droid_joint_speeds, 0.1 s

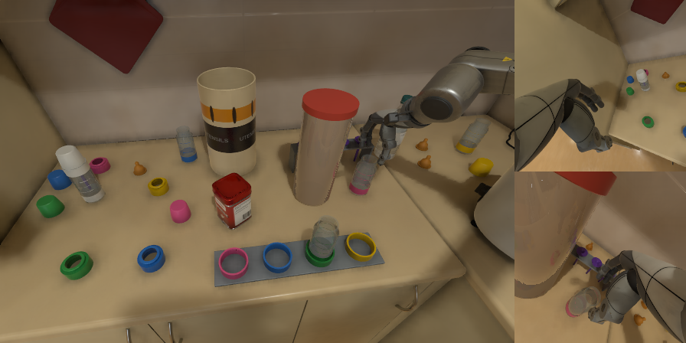R joints 87 90 -92 104 -101 46 -139, 610 -383 147, 0 0 -100, 100 0 0, 59, tips 12 13 134, 26 88 136, 6 88 135, -11 43 71. L joints 130 105 -81 129 -82 114 -92, 350 362 402, -1 0 -100, -71 -71 1, 59, tips 12 -13 134, 26 -89 135, 6 -89 135, -11 -43 71. Torso joints 740. Base. Head -8 42. Camera 136 -11 546, 73 -10 -67, -14 -99 0

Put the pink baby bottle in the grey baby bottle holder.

[-0.14, -0.07, -0.03, 0.01, -0.19, -0.12, 0.15, 0.43, -0.001, 0.010, 0.000, 0.000, -0.011, 0.000, 0.000, 0.000, 0.000, 0.000, 0.000, 0.000, 0.00, 0.00, 0.00, 0.00, 0.00, 0.00, 0.00, 0.42, 0.000, 0.000, 0.000, 0.000, 0.000, 0.000, 0.000, 0.000, 0.000, 0.000, 0.000, 0.000, 0.000, 0.000, 0.000, 0.00, 0.00, 0.00]
